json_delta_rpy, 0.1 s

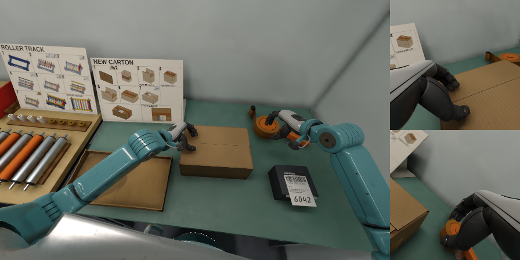R 552 -190 155, 20 24 -95, 92 28 27, 44, tips 15 17 124, 21 77 125, 4 76 125. L 462 91 123, 16 -55 -82, -98 -15 -9, 45, tips 16 -17 124, 21 -76 126, 4 -78 125. Base. Head 12 52. Camera 131 16 624, 60 13 -79, 21 -98 0

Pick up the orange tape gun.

{"right": {"position": {"x": 17.2, "y": -18.4, "z": -6.1}, "rotation": {"roll": 0.5, "pitch": 2.3, "yaw": -6.1}, "grip": 0.48}}
